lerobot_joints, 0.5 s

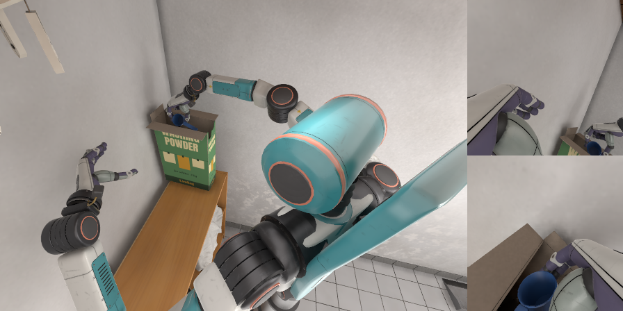R joints 106 0 -116 38 -56 46 165, 720 67 405, 10 -2 -99, 70 71 5, 45, tips 15 14 122, 24 74 123, 7 73 123, -8 28 65, -17 31 57. L joints 0 43 38 127 81 -55 47, 448 339 511, 52 -80 -30, -84 -41 -36, 93, tips 15 10 122, 21 -103 119, 4 -105 123, -13 -106 119, -28 -101 98. Torso joints 528. Camera -75 317 935, 60 -43 -67, -53 -84 5
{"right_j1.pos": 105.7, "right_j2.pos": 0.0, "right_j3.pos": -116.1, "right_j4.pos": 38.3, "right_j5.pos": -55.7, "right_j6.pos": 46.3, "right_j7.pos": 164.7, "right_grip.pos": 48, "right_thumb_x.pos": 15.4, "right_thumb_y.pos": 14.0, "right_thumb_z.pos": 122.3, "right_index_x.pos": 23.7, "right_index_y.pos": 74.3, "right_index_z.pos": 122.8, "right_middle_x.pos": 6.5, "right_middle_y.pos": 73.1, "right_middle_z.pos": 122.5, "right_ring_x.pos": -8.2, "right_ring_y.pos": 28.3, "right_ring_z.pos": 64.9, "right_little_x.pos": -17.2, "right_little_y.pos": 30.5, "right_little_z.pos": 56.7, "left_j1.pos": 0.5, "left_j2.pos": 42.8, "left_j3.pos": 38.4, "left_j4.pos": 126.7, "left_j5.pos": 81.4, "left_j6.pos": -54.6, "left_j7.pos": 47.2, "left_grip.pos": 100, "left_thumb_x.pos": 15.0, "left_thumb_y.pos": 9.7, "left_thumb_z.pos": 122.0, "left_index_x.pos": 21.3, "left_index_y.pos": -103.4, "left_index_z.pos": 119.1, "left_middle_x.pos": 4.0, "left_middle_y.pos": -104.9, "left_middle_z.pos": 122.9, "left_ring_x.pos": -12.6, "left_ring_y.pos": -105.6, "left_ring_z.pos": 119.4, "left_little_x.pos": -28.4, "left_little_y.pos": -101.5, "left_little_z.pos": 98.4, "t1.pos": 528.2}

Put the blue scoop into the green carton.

{"right_j1.pos": 98.3, "right_j2.pos": -1.5, "right_j3.pos": -118.1, "right_j4.pos": 36.6, "right_j5.pos": -57.7, "right_j6.pos": 41.2, "right_j7.pos": 163.9, "right_grip.pos": 32, "right_thumb_x.pos": 17.4, "right_thumb_y.pos": 27.0, "right_thumb_z.pos": 120.3, "right_index_x.pos": 22.9, "right_index_y.pos": 66.8, "right_index_z.pos": 121.9, "right_middle_x.pos": 6.3, "right_middle_y.pos": 66.7, "right_middle_z.pos": 120.7, "right_ring_x.pos": -8.2, "right_ring_y.pos": 29.3, "right_ring_z.pos": 62.9, "right_little_x.pos": -16.7, "right_little_y.pos": 30.5, "right_little_z.pos": 57.3, "left_j1.pos": 0.5, "left_j2.pos": 42.8, "left_j3.pos": 38.4, "left_j4.pos": 126.7, "left_j5.pos": 81.4, "left_j6.pos": -54.6, "left_j7.pos": 47.2, "left_grip.pos": 100, "left_thumb_x.pos": 15.0, "left_thumb_y.pos": 9.7, "left_thumb_z.pos": 122.0, "left_index_x.pos": 21.3, "left_index_y.pos": -103.4, "left_index_z.pos": 119.1, "left_middle_x.pos": 4.0, "left_middle_y.pos": -104.9, "left_middle_z.pos": 122.9, "left_ring_x.pos": -12.6, "left_ring_y.pos": -105.6, "left_ring_z.pos": 119.4, "left_little_x.pos": -28.4, "left_little_y.pos": -101.5, "left_little_z.pos": 98.4, "t1.pos": 528.2}
